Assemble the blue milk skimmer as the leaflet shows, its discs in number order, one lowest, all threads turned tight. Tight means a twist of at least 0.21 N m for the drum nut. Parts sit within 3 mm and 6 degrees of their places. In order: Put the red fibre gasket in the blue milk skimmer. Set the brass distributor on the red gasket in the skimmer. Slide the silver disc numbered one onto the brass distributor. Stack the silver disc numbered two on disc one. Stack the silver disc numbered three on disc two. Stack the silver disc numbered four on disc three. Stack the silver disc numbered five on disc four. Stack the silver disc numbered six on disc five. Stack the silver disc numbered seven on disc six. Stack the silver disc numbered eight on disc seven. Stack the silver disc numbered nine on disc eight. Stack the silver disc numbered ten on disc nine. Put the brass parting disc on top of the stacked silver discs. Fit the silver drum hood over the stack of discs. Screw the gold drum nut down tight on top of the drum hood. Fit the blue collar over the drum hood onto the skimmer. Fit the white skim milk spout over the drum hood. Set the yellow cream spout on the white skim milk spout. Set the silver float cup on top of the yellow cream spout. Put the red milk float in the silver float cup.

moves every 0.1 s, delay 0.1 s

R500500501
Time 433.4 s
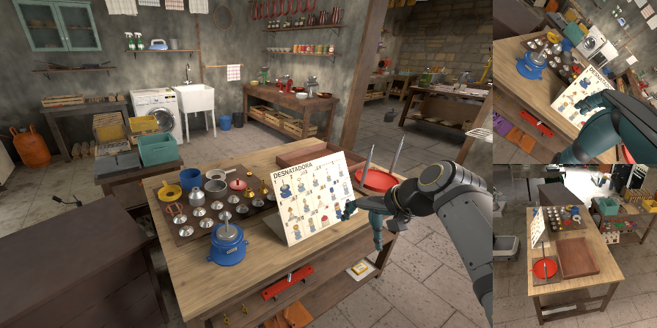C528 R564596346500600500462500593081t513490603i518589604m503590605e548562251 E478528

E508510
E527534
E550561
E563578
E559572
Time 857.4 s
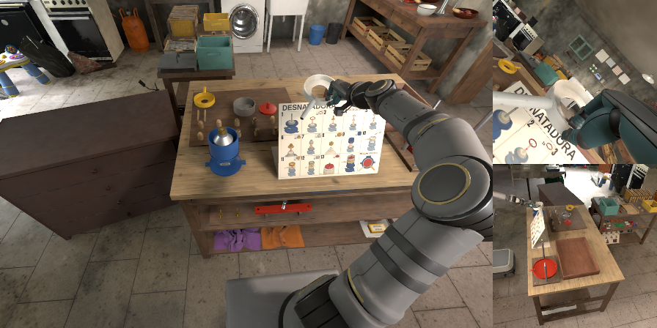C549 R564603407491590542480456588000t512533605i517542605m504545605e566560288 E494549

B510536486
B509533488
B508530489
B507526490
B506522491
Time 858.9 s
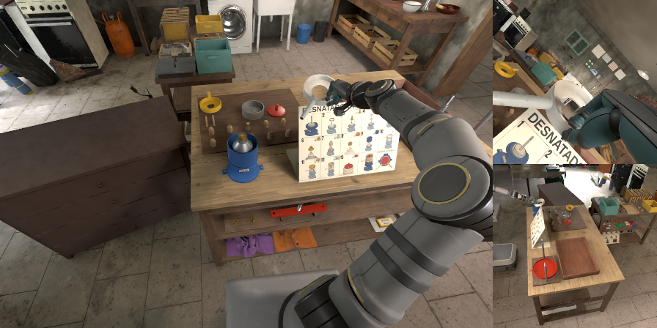C549 R564603407491590542480456588000t513533605i517542605m504545605e566560288 E494549

R452502497493500494500
R440505493493500494500
R435513487496499497500
R435520481499499500500
R438528477503498503500
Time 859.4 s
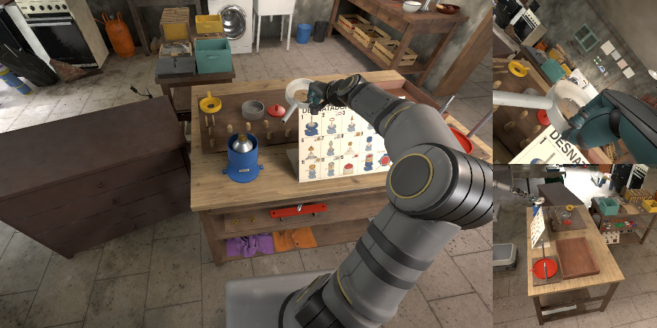C549 R546605405496593536477464591000t513533605i517542605m504545605e554555288 E494549

R441532474505497505500
R441532474506497505500
R440530475505497505500
R437527477
R437526480501498502500
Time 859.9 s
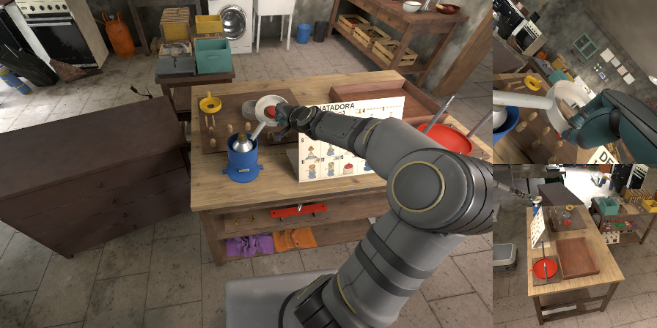C549 R521617395490591541476458588000t513533605i517542605m504545605e553553285 E494549

R445529484500498501500
R458532488
R475534493
R488532496500499500500
R496523499
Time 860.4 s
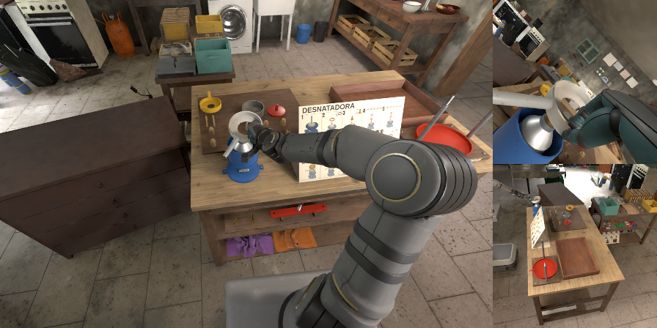C549 R501629389488590542475457587000t513533605i517542605m504545605e549555292 E494549

hold
hold
hold
hold
hold
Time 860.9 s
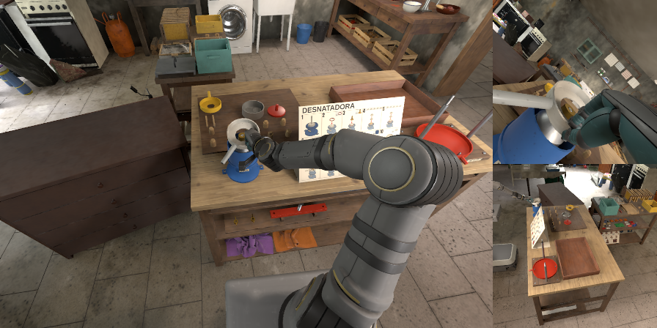C549 R499635389488590542474457586000t513533605i517542605m504545605e551558296 E494549

Re495498499
Re488495497
Re482492495
R500499500499501500500
R500500501496502500500e481493495
R500500501494502500500
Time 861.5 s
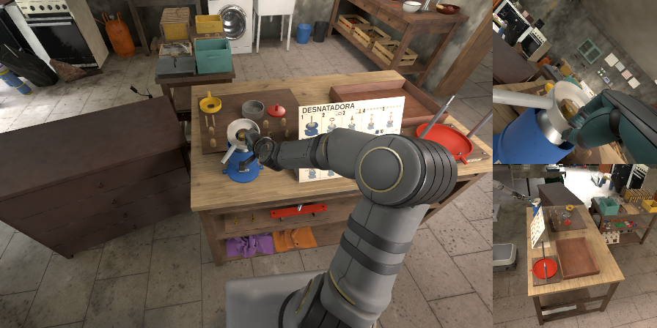C549 R499635389488590541475457586000t513533605i517543606m504545605e547556295 E494549

R499500502492502500500
R499500502491502500500
R499500502491503500500
R499500502491503500500
R498500501491503500500
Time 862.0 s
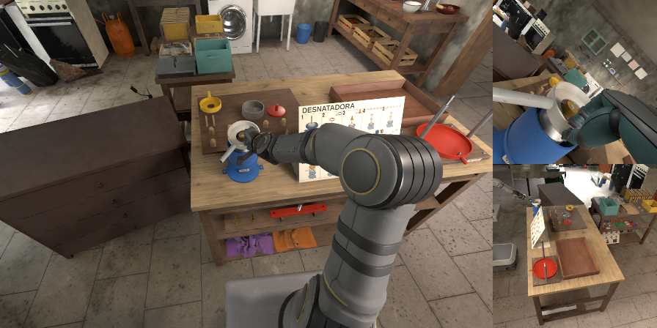C549 R499636389489594532477466591000t513533605i517543606m504545605e540554294 E494549

R498501501491502501500
R498501501491502501500
R499500502492502501500
R498498503492502501500
R499496502
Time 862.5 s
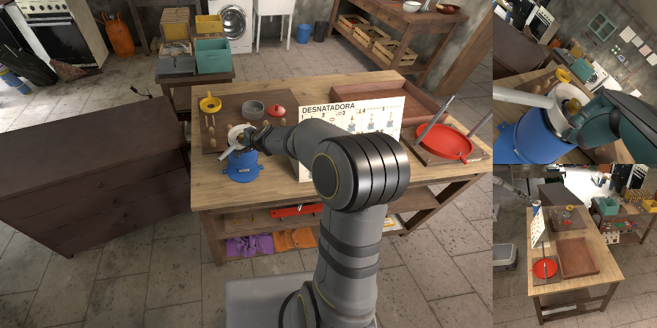C549 R498637389489597520481478596000t513533605i517543606m504545605e529553293 E494549

hold
R501498501499501500500
hold
hold
hold
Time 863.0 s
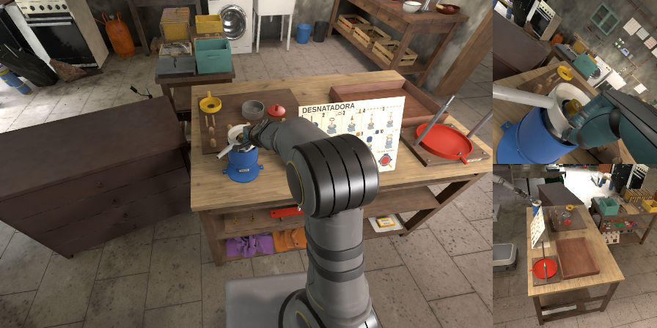C549 R498636389488598515482483597000t513533605i517543606m504545605e522554292 E494549

R501500500500499500500
R501501499501497500500
R502501499502496501500
R502501499502495501500
R502501500502495501500
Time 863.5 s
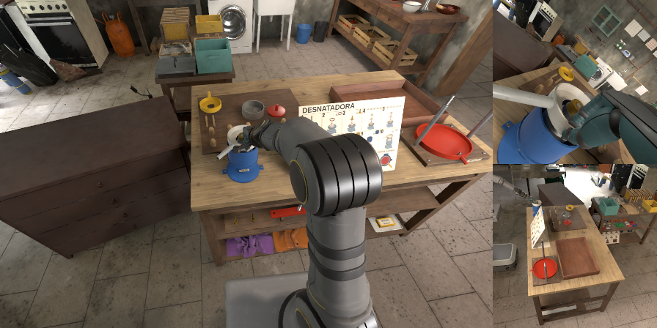C549 R498637389488598516480482596000t513533605i517543606m504545605e524553292 E494549

R500501500502496501500e515501504
R500503500501497501500
R501505500t501512496i500496498m500497499
R501508500e516503508
R501508500e521505510
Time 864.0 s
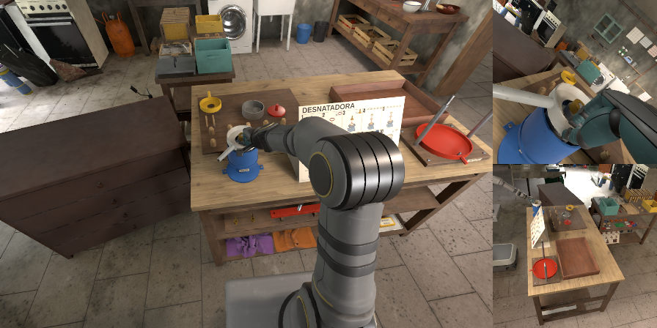C549 R498638389486598517475480595000t513533605i517543606m504545605e530554294 E494549

R501509500e523506510
R500507500e521506509
hold
hold
hold
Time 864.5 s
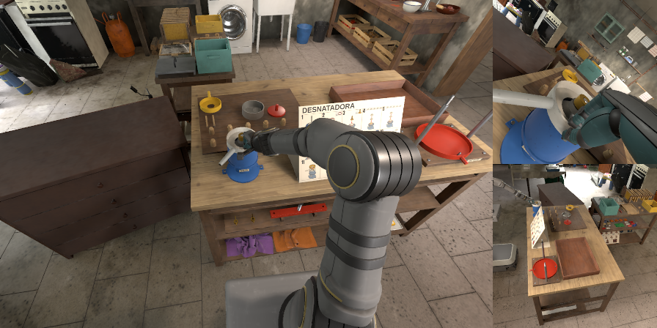C549 R498641389486598517475480595000t512533605i517542605m504545606e538556297 E494549

R500501501
hold
hold
R500500500499500500500e485497496
R500492500e472493489
R500486501500500500500e467492485
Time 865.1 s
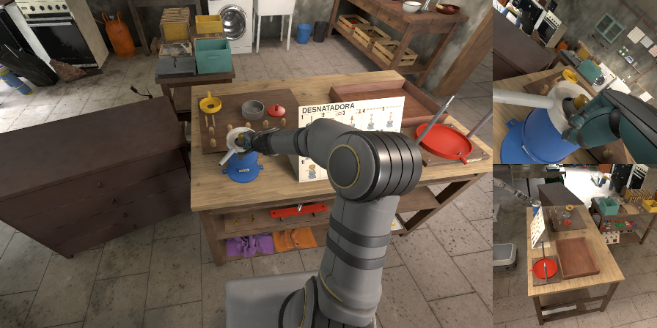C549 R498641389486598517475480595000t512533605i517542605m504545606e538556298 E494549

R500482501e473492485
R501485501e483495489
hold
hold
hold
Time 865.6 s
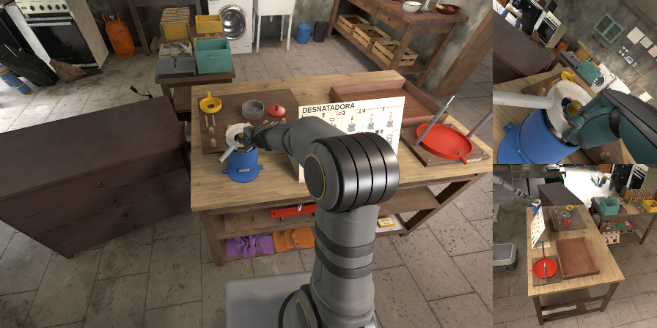C549 R498636389486598517475480595000t512533605i517543605m504545606e528553293 E494549

hold
R500500500499501500500
R500500501498502500500
R499501501497503500500
R500500501496504500500
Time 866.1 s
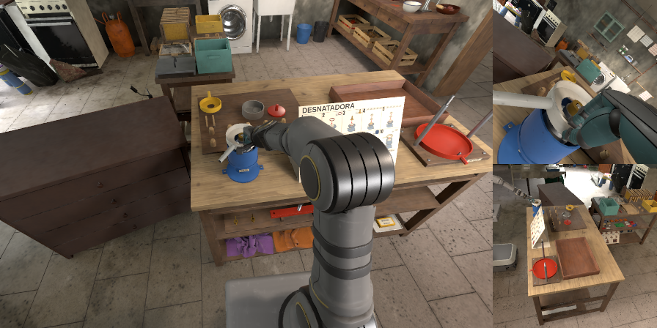C549 R498636389486598516476481595000t512533605i517542605m504545606e527553293 E494549

R500501501496504500500
R501501501496503500500
R501503501497502500500
R501505500
R501508500499501500500
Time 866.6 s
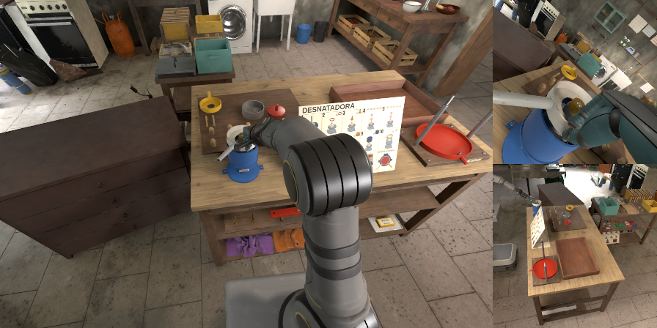C549 R498637389487598511480486597000t512533605i517543606m504545606e521554293 E494549

R501509500
R501509500
R500508500
R501506500
Rt503512495
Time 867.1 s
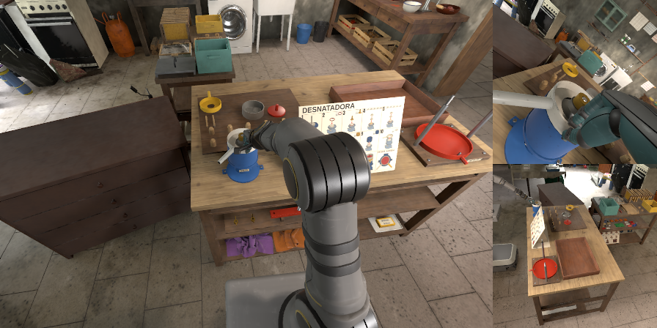C549 R498641389487599511481487597000t512533605i517543606m504545606e522555294 E494549

hold
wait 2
R500499500
R500499500500499501500
hold
R500501501
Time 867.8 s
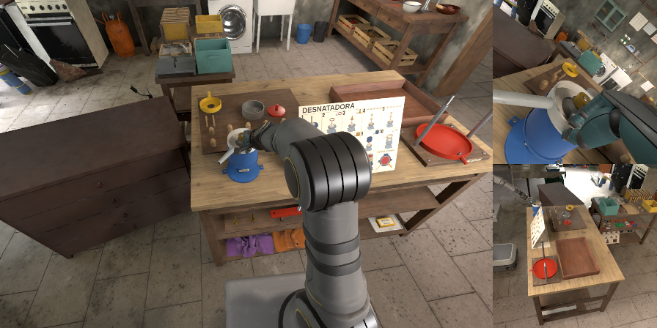C549 R498641389487599511481487597000t513533604i518543606m504545606e522555295 E494549

R500501501500499500500
hold
hold
R500499500
R500498500500499500500
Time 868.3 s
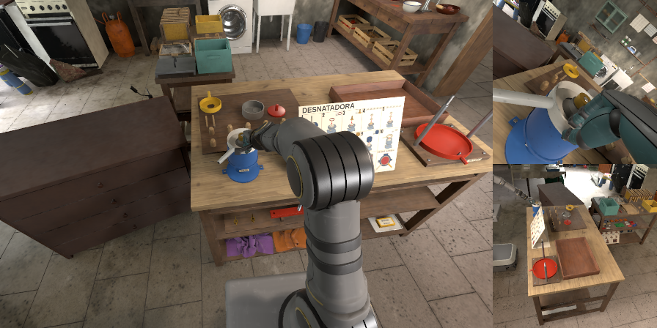C549 R498641389486598511480486597000t513533604i518543606m504544605e523555295 E494549

R500499500
R500501500500498500500
hold
hold
hold
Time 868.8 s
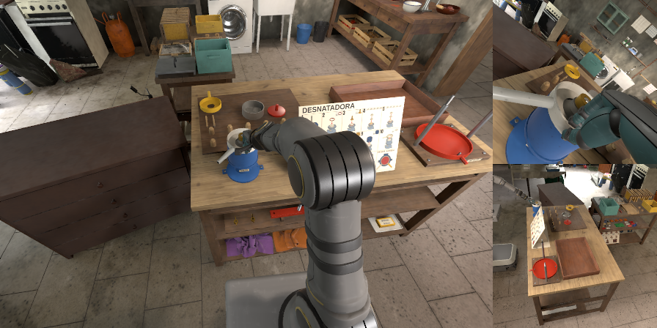C549 R497641389486598511478486597000t513533604i518543606m504545605e524555295 E494549

hold
Rt501506498i500498499m500499499
Rt499500500i500501500m500499500
Rt500499500m500501500
Rt500499500i500502501m500502500
Rt500498500i500503501m500503500
Rt500498500i500505501m500504501
Rt500492500i500515500m500510501
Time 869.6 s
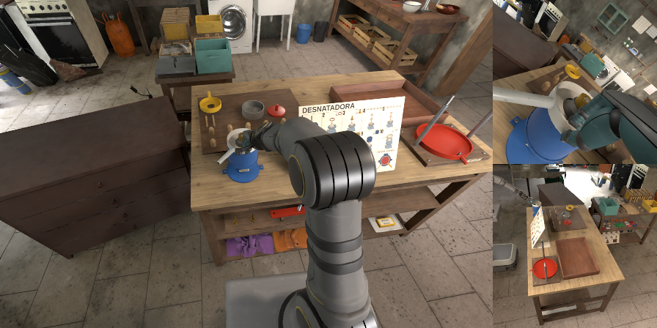C549 R497641389486599511478487597001t513531605i518544606m504546605e524555295 E494549

R500500501t500494499i500513500m500511500
Rt500497500i500509500m500510500
Ri500501499
Rm500499500
Ri500497499m500497500
